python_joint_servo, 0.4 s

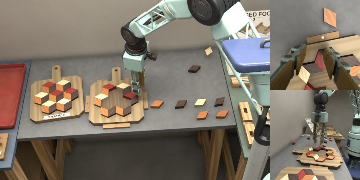R joints -44 38 99 0 42 -26, 597 555 878, 1 1 -100, -94 34 -1, 46. Torso joints 23. Base. Camera -634 521 2285, 65 3 -76, -3 -100 -6
arm.servo_j([-0.775, 0.669, 1.731, -0.002, 0.728, -0.448])
arm.gripper.move(0.046)
torso.move(0.023)
base.move(0.000, 0.000, 0.000)

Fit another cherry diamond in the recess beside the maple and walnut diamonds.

arm.servo_j([-0.751, 0.593, 1.939, -0.003, 0.611, -0.634])
